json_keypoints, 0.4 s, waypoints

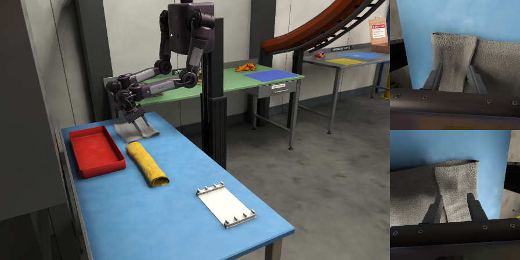R 416 -109 51, -43 1 -90, -90 3 43, 44. L 418 132 50, -43 0 -90, 90 -3 -43, 44. Base. Camera 860 1661 677, -41 -83 -39, -89 46 -3
{"right": {"points": [467.0, -109.4, 159.1, 444.3, -109.6, 37.1, 386.8, -107.7, 64.4]}, "left": {"points": [469.5, 131.3, 158.7, 446.8, 130.7, 36.6, 389.1, 132.6, 64.0]}, "base": [0.0, 0.0, 0.000]}

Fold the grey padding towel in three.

{"right": {"points": [487.2, -110.4, 178.2, 496.7, -111.4, 54.4, 434.1, -109.5, 66.0]}, "left": {"points": [491.8, 129.8, 177.8, 500.8, 128.8, 54.0, 438.1, 130.8, 65.9]}}
